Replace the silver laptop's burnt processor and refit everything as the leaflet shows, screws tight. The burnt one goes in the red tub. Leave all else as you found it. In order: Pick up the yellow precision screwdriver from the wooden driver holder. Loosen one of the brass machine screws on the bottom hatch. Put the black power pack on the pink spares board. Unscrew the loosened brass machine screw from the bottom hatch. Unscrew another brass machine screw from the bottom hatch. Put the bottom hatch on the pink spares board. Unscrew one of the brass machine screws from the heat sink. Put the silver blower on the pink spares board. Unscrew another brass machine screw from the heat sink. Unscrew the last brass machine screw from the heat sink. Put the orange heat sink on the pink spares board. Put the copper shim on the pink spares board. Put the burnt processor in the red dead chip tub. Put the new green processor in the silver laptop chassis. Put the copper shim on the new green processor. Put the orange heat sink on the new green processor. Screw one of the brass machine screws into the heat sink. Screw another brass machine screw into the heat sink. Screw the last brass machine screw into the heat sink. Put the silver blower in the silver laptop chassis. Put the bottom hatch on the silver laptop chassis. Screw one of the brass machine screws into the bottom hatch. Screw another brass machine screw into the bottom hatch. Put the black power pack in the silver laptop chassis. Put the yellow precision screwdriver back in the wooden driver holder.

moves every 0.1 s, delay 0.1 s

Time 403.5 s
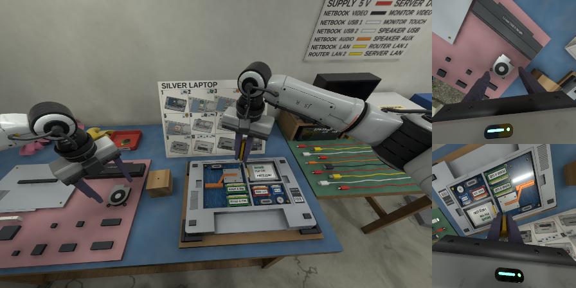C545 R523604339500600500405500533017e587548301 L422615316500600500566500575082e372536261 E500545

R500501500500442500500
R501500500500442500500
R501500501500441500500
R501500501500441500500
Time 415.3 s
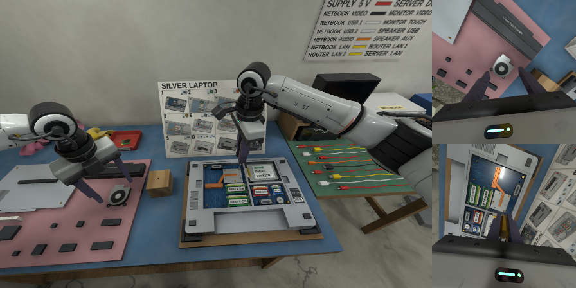C545 R523604339500600500466500594017e586550301 L422615316500600500566500575082e372536261 E500545

R501500499500441500500
R501500499500441500500
R500500500500442500500
R500500500500442500500
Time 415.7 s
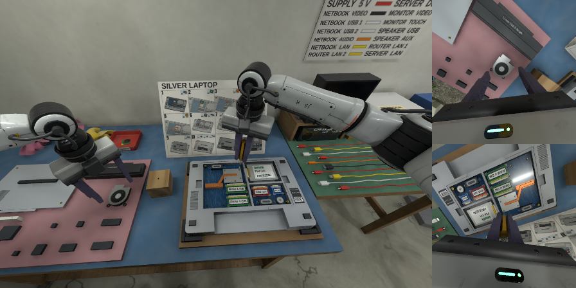C545 R523604339500600500406500533017e587548301 L422615316500600500566500575082e372536261 E500545

R501500500500441500500
R501500500500441500500
R501499501499441500500
R500499501499441500500
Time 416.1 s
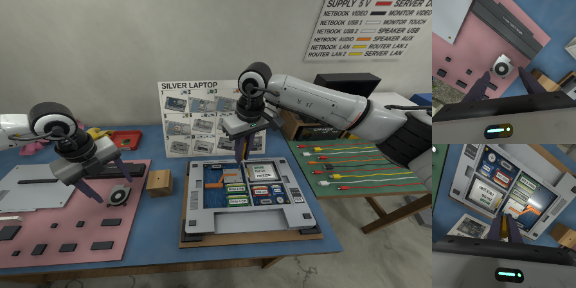C545 R523604339500600500415500448017e588546301 L422615316500600500566500575082e372536261 E500545

R500500500500441500500
R500501500500442500500
R501500501500442500500
R500500501500441500500
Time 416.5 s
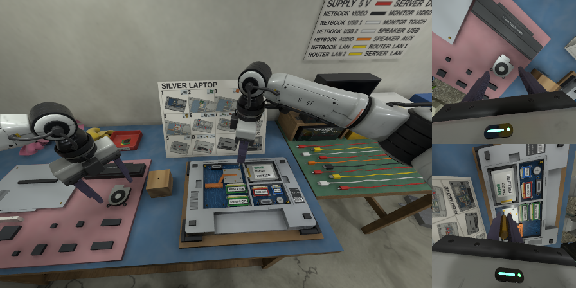C545 R524604339500600500487500401017e588545301 L422615316500600500566500575082e372536261 E500545

R500500501500441500500
R499500500500441500500
R499500500500441500500
R500500500499441500500
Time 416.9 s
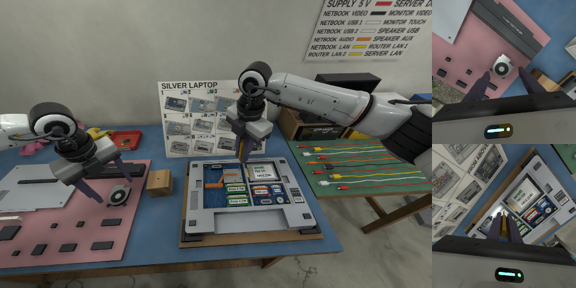C545 R524604339500600500560500420017e588543301 L422615316500600500566500575082e372536261 E500545

R500500500499441500500
R499500500500441500500
R499500500501442500500
R499501500500442500500
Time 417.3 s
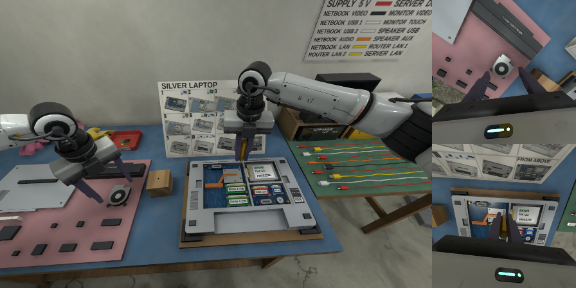C545 R523604339500600500600500508017e588542301 L422615316500600500566500575082e372536261 E500545

R500502500500445500500
R500504500500466500500
R500506500501492500500
R500506501500523500500
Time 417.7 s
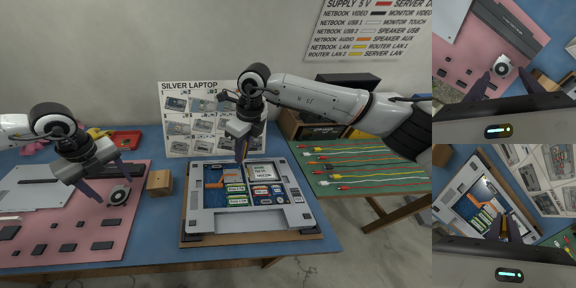C545 R523605339500600500569500573017e588542301 L422615316500600500566500575082e372536261 E500545

R500504500500546500500
R501505500500557500500
R501505500500560500500
R501505500500560501500
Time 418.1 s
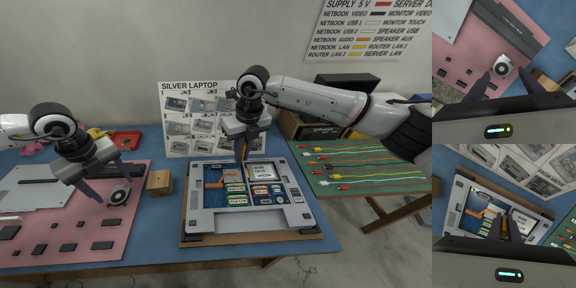C545 R523606340500600501597500525017e588543301 L422615316500600500566500575082e372536261 E500545

R501505500500559500500
R500505500500560500500
R500505500500560500500
R500505499500560501500
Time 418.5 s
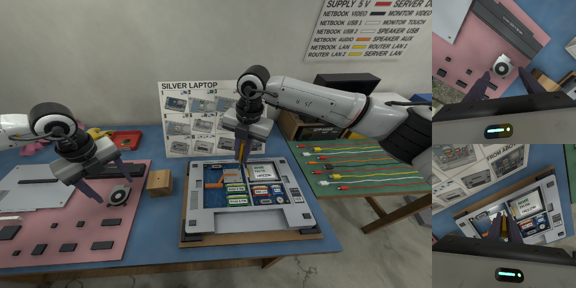C545 R524606340501600500580500441017e587544301 L422615316500600500566500575082e372536262 E500545

R500505499500560501500
R500505499500560501500
R500505499500559501500
R499505500500559501500
